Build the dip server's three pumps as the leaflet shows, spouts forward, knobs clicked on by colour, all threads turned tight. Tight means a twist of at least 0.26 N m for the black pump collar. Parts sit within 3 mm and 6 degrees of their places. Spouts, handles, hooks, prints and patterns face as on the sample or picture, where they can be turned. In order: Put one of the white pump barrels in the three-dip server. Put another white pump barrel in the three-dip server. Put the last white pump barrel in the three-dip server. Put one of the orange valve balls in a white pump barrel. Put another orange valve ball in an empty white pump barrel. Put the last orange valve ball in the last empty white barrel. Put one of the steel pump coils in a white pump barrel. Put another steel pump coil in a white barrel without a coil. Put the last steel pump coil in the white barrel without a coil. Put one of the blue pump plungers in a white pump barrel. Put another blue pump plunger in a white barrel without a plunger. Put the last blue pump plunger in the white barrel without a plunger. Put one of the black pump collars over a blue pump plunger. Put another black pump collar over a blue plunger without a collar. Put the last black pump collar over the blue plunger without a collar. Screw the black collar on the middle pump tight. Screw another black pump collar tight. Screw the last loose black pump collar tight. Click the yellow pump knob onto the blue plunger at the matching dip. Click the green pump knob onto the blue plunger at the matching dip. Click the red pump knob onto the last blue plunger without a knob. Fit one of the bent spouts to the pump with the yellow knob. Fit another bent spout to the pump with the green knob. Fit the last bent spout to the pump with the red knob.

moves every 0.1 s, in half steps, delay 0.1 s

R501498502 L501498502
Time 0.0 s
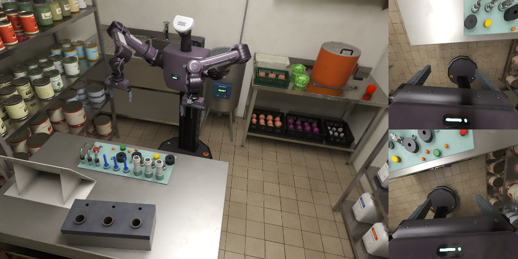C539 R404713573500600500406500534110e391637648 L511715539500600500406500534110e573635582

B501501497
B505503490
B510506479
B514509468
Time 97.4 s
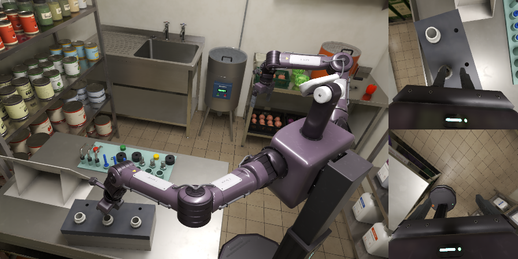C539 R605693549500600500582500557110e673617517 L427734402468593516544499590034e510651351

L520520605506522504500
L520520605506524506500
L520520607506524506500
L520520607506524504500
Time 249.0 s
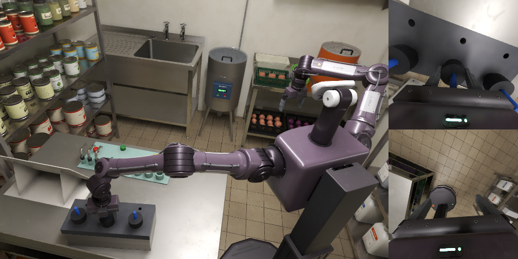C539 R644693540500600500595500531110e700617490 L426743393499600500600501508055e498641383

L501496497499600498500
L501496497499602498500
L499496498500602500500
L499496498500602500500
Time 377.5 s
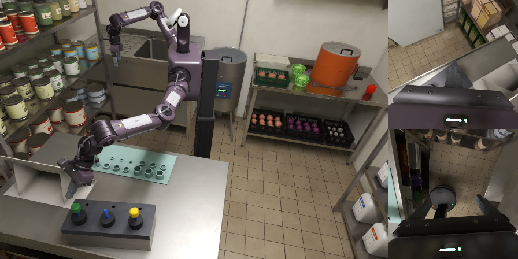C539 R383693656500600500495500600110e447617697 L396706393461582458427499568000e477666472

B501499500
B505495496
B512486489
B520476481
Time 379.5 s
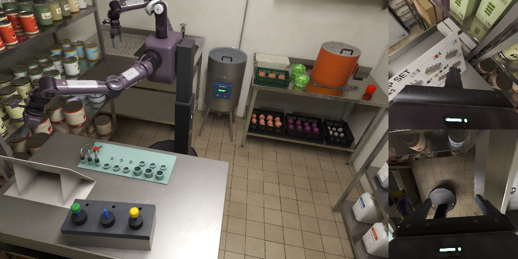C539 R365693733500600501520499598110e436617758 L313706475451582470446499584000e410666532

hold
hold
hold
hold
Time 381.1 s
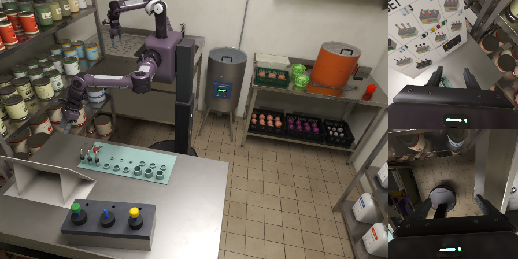C539 R365693734500600500520500598110e436617758 L345722507459586469439499579051e448655525

L576542565505494496500
L574546564504494494500
L571554561504492494500
L567562556506490494500
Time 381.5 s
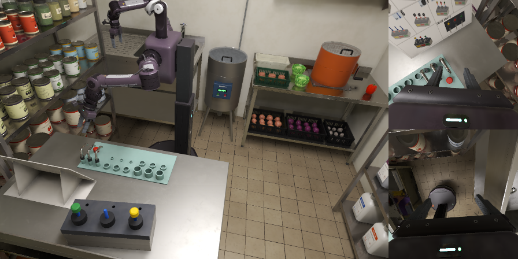C539 R365693734500600500520500598110e436617758 L362732522463588470435499576051e458652527

L554568541506490492500
L533572525506490492500e472514492
L509578501508488491500e458522488
L490578482508488491500e441530488
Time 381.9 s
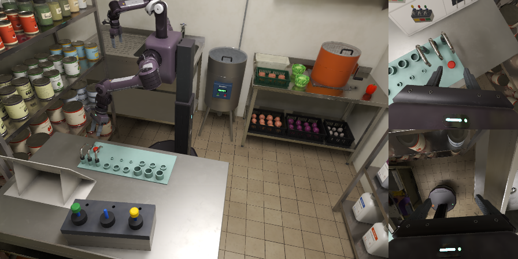C539 R365693734500600500520500598110e436617758 L373747531470591471429499570051e457652527

L485572480506490494500
L488560483505492496500
L495540491
L499522498
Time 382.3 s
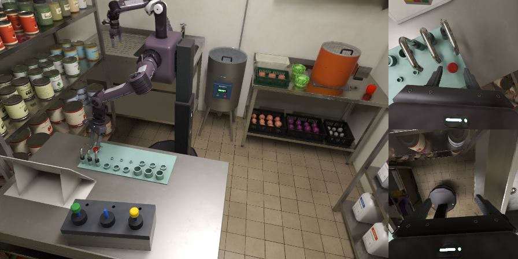C539 R364693734500600500520500598110e436617758 L370763527477594473423500564051e446657525

L503508501500500500500
L503502501
hold
hold
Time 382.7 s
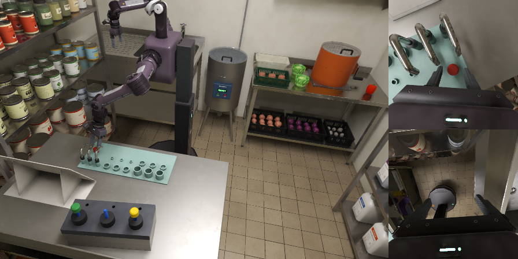C539 R365693734500600500520500598110e436617758 L370767527478594474423500564051e443658525

hold
hold
L502506499
L502518499500498500500
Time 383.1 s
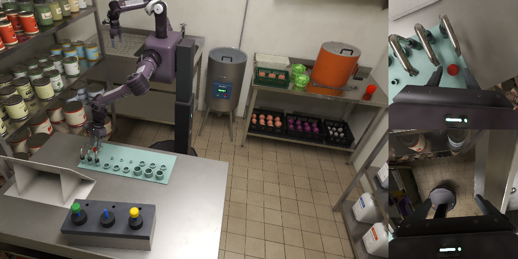C539 R365693734500600500520500598110e436617758 L369767526478594474423500564051e443658525

L500526500
L501530502
L503526501
L503518503
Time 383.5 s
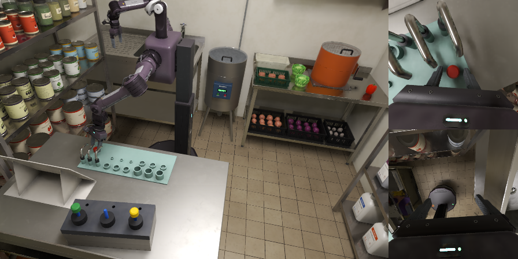C539 R365693734500600500520500598110e436617758 L369773526478594474423500563051e440660524

L503508503
L503500501
hold
L503498501500500500460
L501498502500500500460
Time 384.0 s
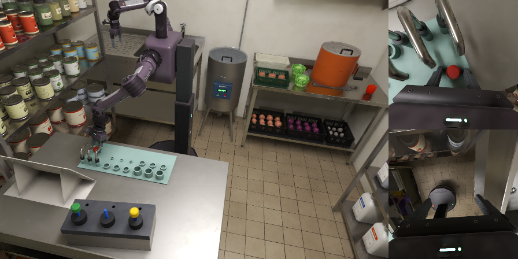C539 R365693734500600500520500598110e436617758 L369775526478594474423500563051e439660524

L501498502500500500460
L503498501500500500460
L503498501500500500467
hold
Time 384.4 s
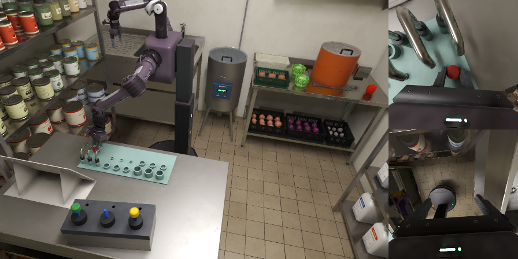C539 R365693734500600500520500598110e436617758 L369775526479594474423500563032e439660524

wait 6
L500498500
hold
hold
hold
L503488501
L503472501
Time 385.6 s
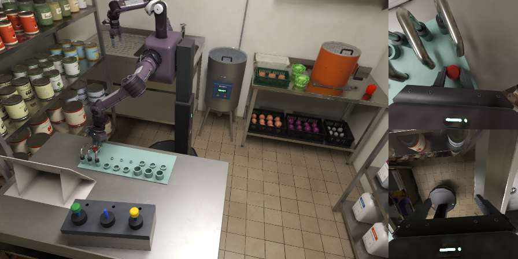C539 R365693734500600500520500598110e436617758 L369775526479594474423500563032e438661524

L503448501
L503426501
L503414501
L503412501
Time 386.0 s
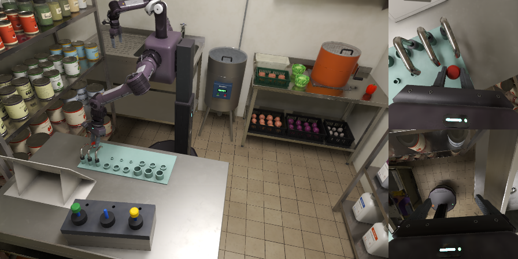C539 R365693734500600500520500598110e436617758 L369762526478594474423500563032e444657525

L502424499
L503440501e517502501
L501460502
L500474500
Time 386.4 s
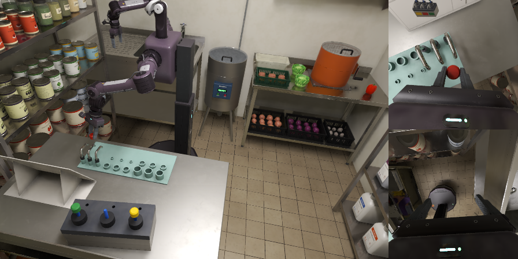C539 R365693734500600500520500598110e436617758 L369747526478594474423500563032e451655525

hold
hold
hold
R503496503 L503494501
R503486501e497490497 L503486501e497490499
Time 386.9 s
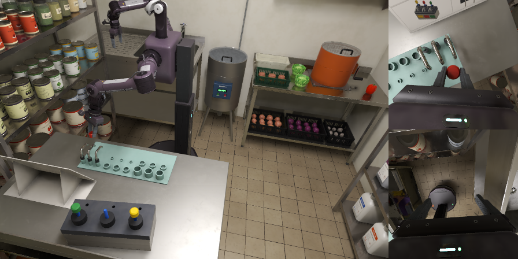C539 R365693734500600500520500598110e436617758 L369745526479594474423500563032e451655525

R503474501e495474497 L503472501e496474499
R503462501e496462499 L503460501e496462499
R505454503e497456497 L503452501e497458499
R505448503e498454494 L503448503e498460501
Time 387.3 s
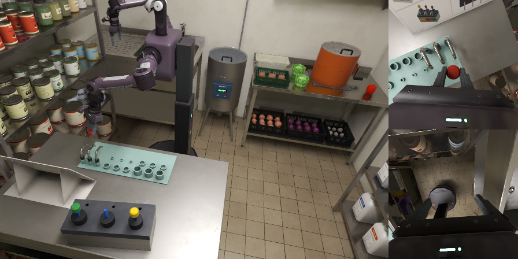C539 R365688734500600500520500598110e436612758 L369740526479594474423500563032e452650525

R503450501e496456495 L503448503e498460501
R503456501e495458497 L503454501e496460499
R503460501e496460499 L503458501e496460499
R503460501e496460499 L501460502e496460499
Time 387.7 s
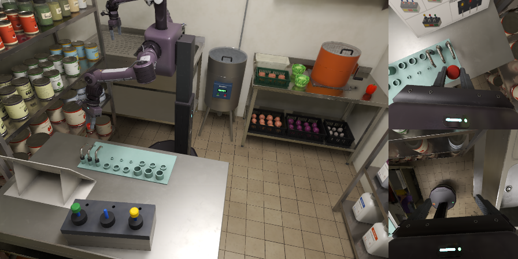C539 R365677734500600500520500598110e436602757 L369729526479594474423500563032e452641525

R503458503e497458497 L503456501e496460499
R503458503e497458497 L503456501e496460499
R504460501e496460499 L503460501e496460499
R504460501e496460499 L503458501e496460499
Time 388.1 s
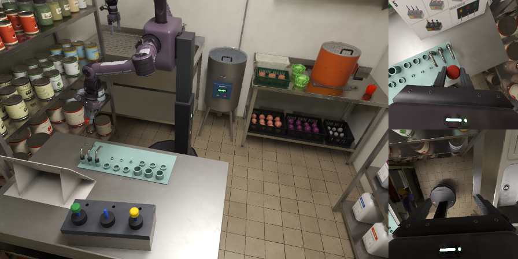C539 R365668734500600500520500598110e436593757 L369720526479594474423500563032e452631525

R503460503e495460497 L503456501e496460499
R503460503e497460497 L503458501e496462499
R503464501e496462499 L503464501e496464499
R503476501e494470502 L503474501e493466498
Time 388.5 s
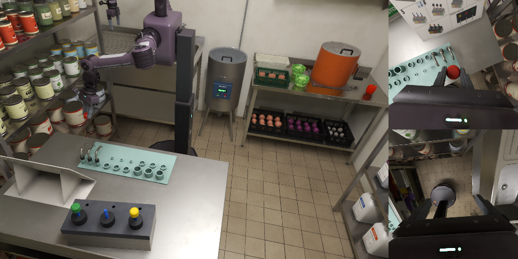C539 R365659734500600500520500598110e436584757 L369711526479594474423500563032e452622525

R503490501e494484502
hold
R503498503
hold
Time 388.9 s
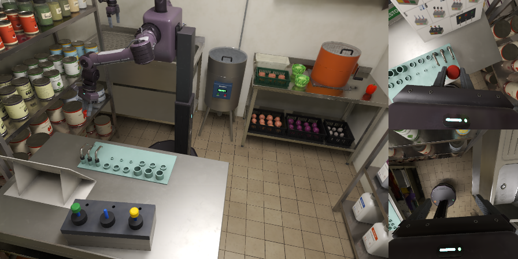C539 R365656734500600500520500598110e436579758 L369708526479594474423500563032e451617525

hold
hold
B501505505
B502516516
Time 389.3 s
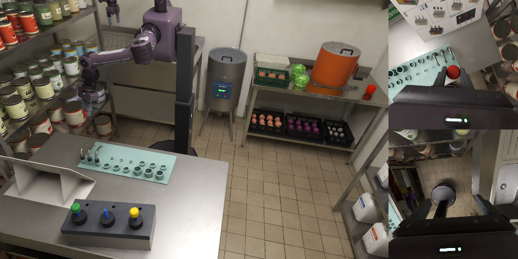C539 R365656734500600500520500598110e436579758 L369708526479594474423500563032e451618525

B503528528
B504538537
B504546544
R502496487 B504550547
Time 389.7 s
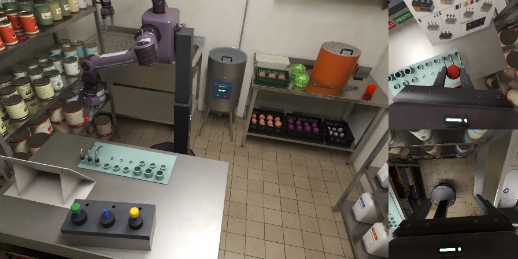C539 R356656717500600499512501599110e425579744 L376707510481594471418501557032e457618514

B504549548
B504545545
B504539539
B503530530
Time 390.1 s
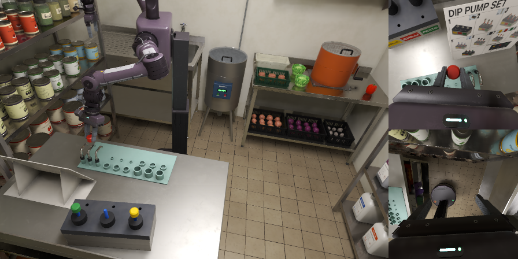C539 R342656675500600501498499600110e407579716 L392709474485594470411500545032e472617492

B502519519
B501508508
hold
hold
